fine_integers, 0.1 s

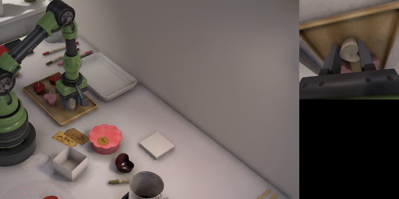R 261 26 30, 0 10 -99, -100 2 0, 36. Camera -448 -1016 1157, 55 52 -66, 73 -67 8
26067,2593,3015,-21452,21946,1100,3595

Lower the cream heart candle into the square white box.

26149,2648,4465,-21444,21938,1100,3300
